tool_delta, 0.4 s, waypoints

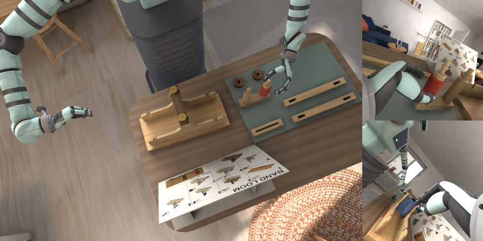R -417 865 312, 68 71 20, 68 -71 20, 0, tips 10 39 102, 19 40 105, 3 44 107. L 256 1027 466, -80 34 -49, -52 0 85, 51, tips 13 -9 105, 17 -73 106, 3 -73 105. Base. Camera 1117, -10 95 30, 99 10 0

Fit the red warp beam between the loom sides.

R501500501t501499500i500500500m500497498 L500500525500500500504t500504500i500500500m500500500 B500500500
